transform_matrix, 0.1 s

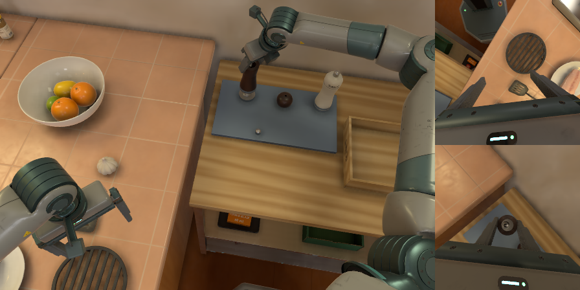R 742 -420 170, 40 -2 -91, -6 -100 0, 52. L 482 200 257, 0 0 -100, 0 100 0, 128. Base. Camera 183 100 988, 40 -28 -87, -56 -83 1
right matrix: 0.913 -0.060 0.404 0.742 -0.055 -0.998 -0.023 -0.420 0.405 -0.001 -0.914 0.170; gripper: 0.052
left matrix: -1.000 0.000 -0.002 0.482 0.000 1.000 0.001 0.200 0.002 0.001 -1.000 0.257; gripper: 0.128
base: 0.000 0.000 0.000

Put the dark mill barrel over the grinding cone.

right matrix: 0.912 -0.059 0.406 0.742 -0.055 -0.998 -0.022 -0.420 0.406 -0.002 -0.914 0.143; gripper: 0.043
left matrix: -1.000 0.000 -0.001 0.482 0.000 1.000 0.000 0.200 0.001 0.000 -1.000 0.258
